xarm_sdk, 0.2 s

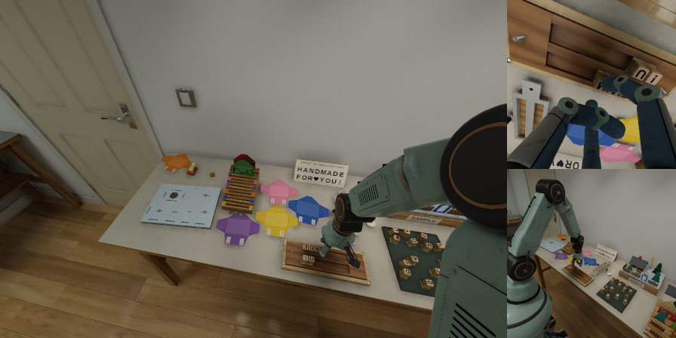R 383 24 76, 4 -2 -100, 16 99 -2, 34, tips 0 29 102, 20 12 146, -19 11 146. Base. Head 11 44. Camera 52 226 737, 70 14 -70, 19 -98 0
arm.set_servo_cartesian([382.8, 23.5, 76.4, -179.0, 2.3, 170.9])
arm.set_gripper_position(201)
arm.move_thumb(0.0, 28.8, 101.8)
arm.move_index(20.0, 11.5, 146.4)
arm.move_middle(-19.5, 11.3, 146.5)
base.move(0.0, 0.0, 0.0)
head.move(10.9, 44.5)

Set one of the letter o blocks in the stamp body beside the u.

arm.set_servo_cartesian([399.4, -24.3, 85.5, -179.3, 2.0, 157.3])
arm.set_gripper_position(205)
arm.move_index(20.0, 11.6, 146.3)
arm.move_middle(-19.6, 11.2, 146.4)
base.move(-0.2, -0.1, 0.0)
